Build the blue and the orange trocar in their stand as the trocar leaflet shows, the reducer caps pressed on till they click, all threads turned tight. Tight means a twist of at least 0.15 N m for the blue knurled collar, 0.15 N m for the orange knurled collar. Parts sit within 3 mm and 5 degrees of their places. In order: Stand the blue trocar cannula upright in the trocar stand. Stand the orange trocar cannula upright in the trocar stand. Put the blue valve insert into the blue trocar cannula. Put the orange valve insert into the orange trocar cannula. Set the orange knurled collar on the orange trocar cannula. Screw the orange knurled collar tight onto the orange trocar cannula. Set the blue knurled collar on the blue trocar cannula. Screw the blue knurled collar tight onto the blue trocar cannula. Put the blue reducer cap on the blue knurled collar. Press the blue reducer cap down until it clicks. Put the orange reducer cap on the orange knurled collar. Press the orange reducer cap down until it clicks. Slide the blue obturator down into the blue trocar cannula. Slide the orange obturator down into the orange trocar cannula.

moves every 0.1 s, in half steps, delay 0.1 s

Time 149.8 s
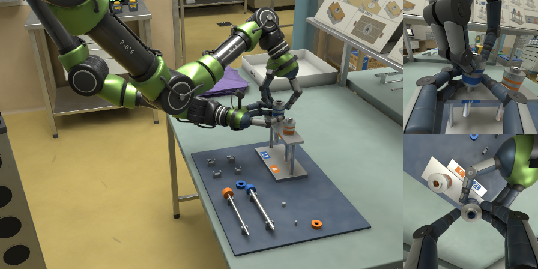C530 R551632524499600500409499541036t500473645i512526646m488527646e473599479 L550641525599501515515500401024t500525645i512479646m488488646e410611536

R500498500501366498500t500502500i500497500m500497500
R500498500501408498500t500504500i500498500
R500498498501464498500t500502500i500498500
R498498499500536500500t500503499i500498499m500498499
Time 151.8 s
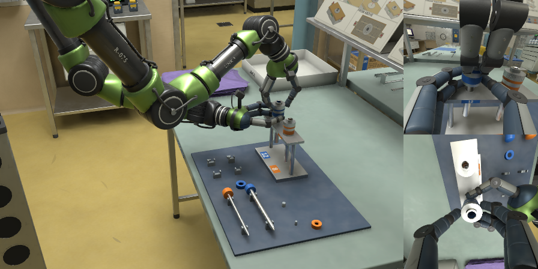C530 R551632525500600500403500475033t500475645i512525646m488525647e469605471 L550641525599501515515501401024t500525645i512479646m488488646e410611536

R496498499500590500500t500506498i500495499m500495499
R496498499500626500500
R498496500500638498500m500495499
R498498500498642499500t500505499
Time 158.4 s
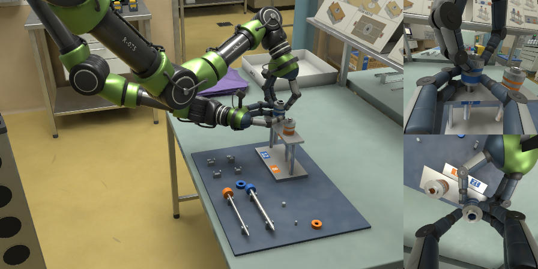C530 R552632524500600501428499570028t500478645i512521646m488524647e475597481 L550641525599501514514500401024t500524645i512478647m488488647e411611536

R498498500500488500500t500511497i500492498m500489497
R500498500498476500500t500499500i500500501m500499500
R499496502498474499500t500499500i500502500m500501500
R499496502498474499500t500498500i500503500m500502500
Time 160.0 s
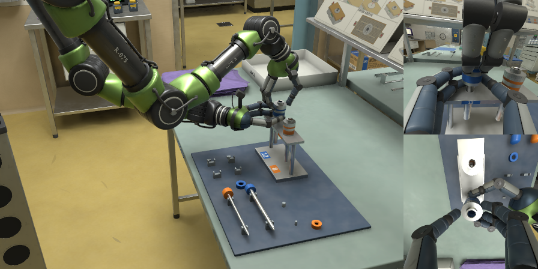C530 R552632525501600500404501471037t500473644i512526646m488528647e469605471 L550641525599501515515500401024t500525645i512479646m488489646e411611536

R497498497500502500500t500503501i500500501m500494500
R497498497500506502500
R497498497500512502500t500503501m500494500
R500498498500518502500t500504500i500500499m500499499
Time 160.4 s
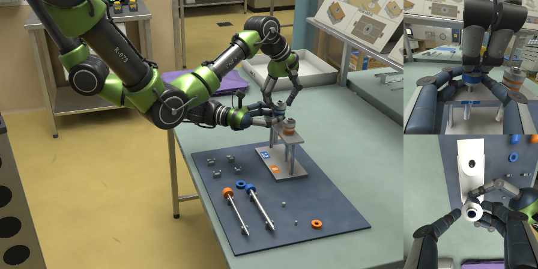C530 R552632525500600500404500472034t500475645i512527647m488525647e469605471 L550641525599501515515500401024t500525645i512479646m488489646e411611536

R500498498500522500500t500505498i500494498m500494498
R500498500500524500500t500510497i500490498m500490497 Lt500484495
R498498500500524500500t500512495i500488497m500487496 Lt500482494i500515494m500514494
R498498500500524500500t500514495i500488497m500486496 Lt500480493i500517493m500516493
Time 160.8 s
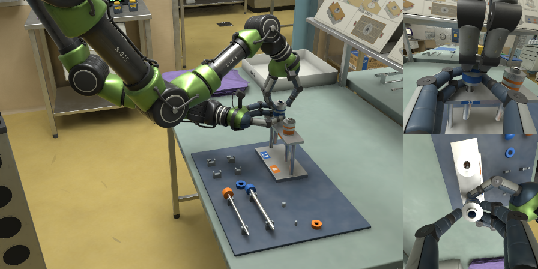C530 R552632525500600500401500483030t500477645i512525646m488524647e470604472 L550641525599501515515500401024t500525645i512480646m488488646e411611536

R498498499500524498500t500516494i500487496m500484495 Lt500481494i500516494m500515493
R500498498500524498500t500518493i500485495m500483494 Lt500486496i500513495m500512495
R500498498500520498500t500519492i500483494m500481493
R498498500500494500500i500483495m500481494 L498498500500500500500
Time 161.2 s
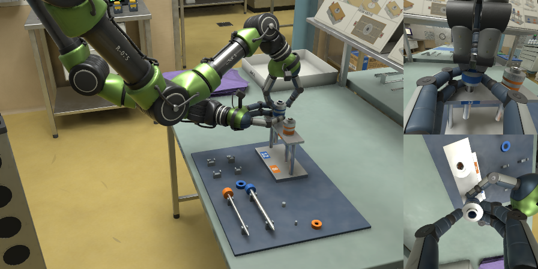C530 R552632525500600500400500496029t500478644i512524646m488524647e470604473 L550641525599501514514500401024t500525645i512479646m488488646e411611536

R496498501
hold
hold
hold
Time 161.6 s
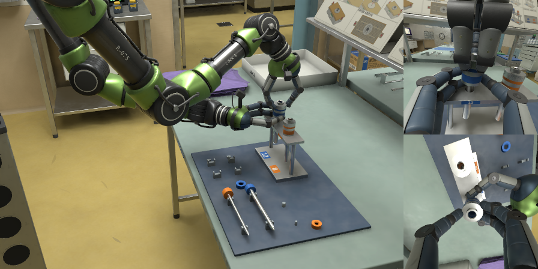C530 R552632525500600500400500494028t500478644i512524646m488523646e470604473 L550642525599501514514500401024t500525645i512479646m488488646e411611536

R498498500500506500500
R500498500500512500500
R500498500500516500500
R500498500500518500500
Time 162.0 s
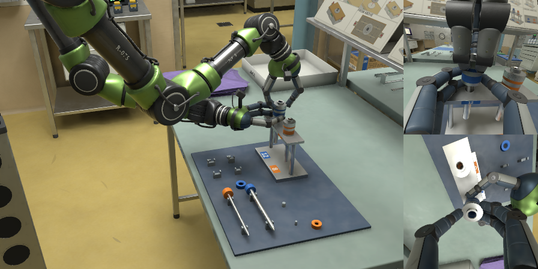C530 R553632525500600500400500497028t500478644i512524646m488523646e470603473 L550642525599501514514500401024t500525645i512479646m488488646e411611536

R500498500500518500500
R500498500500518500500
R500496500500518498500
R500496500500518498500
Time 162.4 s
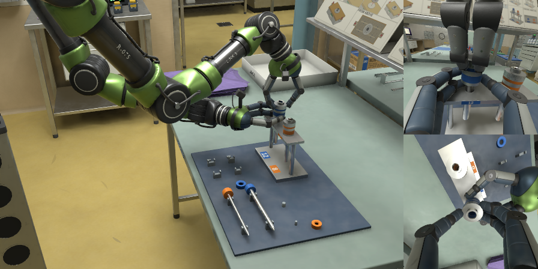C530 R553632525499600500400499507028t500478644i512524646m488524647e471603474 L550642525599501514514500401024t500525645i512478646m488488647e411611536

Lt500484495i500516494m500515493
Lt500482494i500518493m500516492
Lt500480493i500519492m500517491
Lm500517492
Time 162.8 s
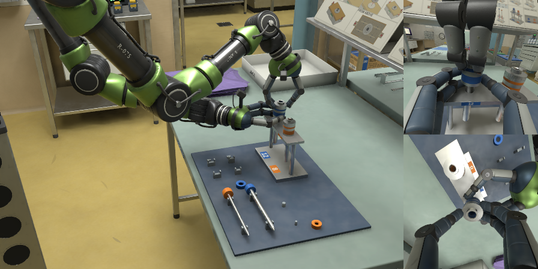C530 R553632525499600500401499513028t500478644i512524646m488524647e471602475 L551641525599501514514500401023t500524645i512479646m488488646e411611536

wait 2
R500498500500506500500
R502498500500512498500
R504498499500516498500
R504498499501518498500
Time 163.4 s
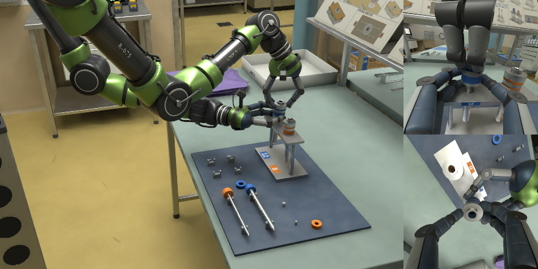C530 R553632525499600500401499516028t500479644i512524646m488524647e472602476 L551641525599501514514500401023t500524645i512479646m488488646e411611536

R502498500501518498500
R502498500501518498500
R502498500500514498500
hold
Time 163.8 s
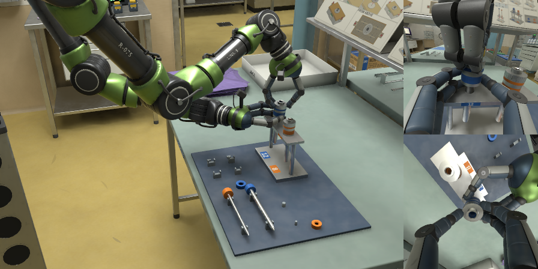C530 R553632525499600501403499525028t500479644i512524646m488524647e472601476 L551642525599501514514500401023t500524645i512478646m488488646e412611536

hold
hold
R502498500500486498500 Lt500491498i500511497m500509497
R502498501500474498500 Lt500499500i500501500m500501500
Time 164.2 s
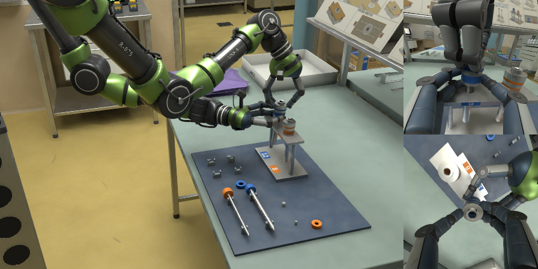C530 R553632525499600500404499527028t500479644i512524646m488524647e473601477 L551642525599501514514500401023t500524645i512478646m488488646e412611536

R500498500500474498500 Lt500501500i500499500m500499500
R500498500501484496500t500518494i500483494m500480493 L491496498t500502499i500497499m500498499
R496498501500494492500 L487496497t500503499i500496499m500496499
R494498501499498488500 L481496497t500507500i500492500m500487500
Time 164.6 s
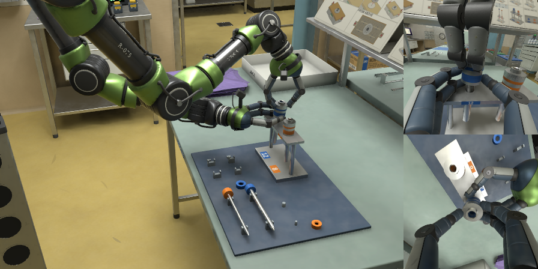C530 R553632525499600500401499515028t500478644i512524646m488523646e472602476 L550641525599501514514500401029t500527645i512476646m488486647e411611536

R490500502499500486500 L470498497t500509501i500494501m500481500
R488504503499500486500 L462498497t500504501m500481500
R492510500 L453498495t500499500i500499500m500490499
R494516499499500494500t500520492i500485496m500483494 L449498494m500499500
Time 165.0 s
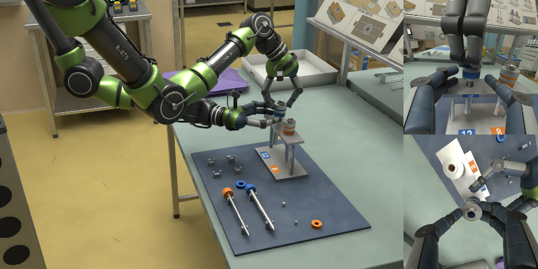C530 R552632525506600500401506514028t500477645i512523645m488522646e469604475 L546641525599501514514500401048t500534645i512470647m488468646e406613536

R498518500t500514495i500490497m500487496 L451498493t500498500
R498516500i500490498m500488497 L460498495m500503500
R498512500m500488496 L470498497m500502500
L481498498
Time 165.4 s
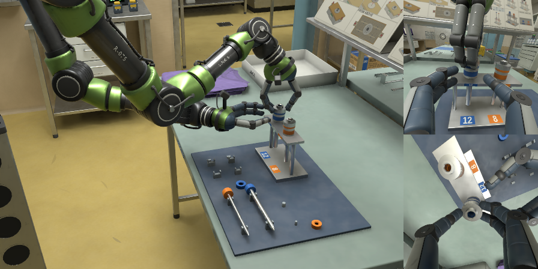C530 R552636525507600499401508514029t500477645i512524646m488523647e467605474 L538641523599501514514500401045t500531645i512470646m488469646e398615536

R500502500t500515494i500487496m500485495 L489498498
Rt500517494i500485496m500483495
Rt500519493i500484495m500481494
hold
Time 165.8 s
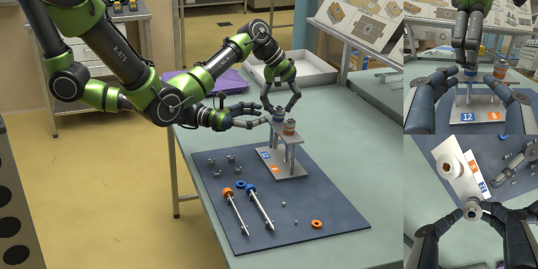C530 R552636525507600499401508514028t500478644i512524646m488523646e467605474 L536641523599501514514500401045t500531645i512470646m488469646e396616536

hold
hold
hold
L500500498
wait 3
R500500498t500514495i500488497m500486496 L481498505500506500500
Rt500505499i500496499m500495499 L465498517500514500500
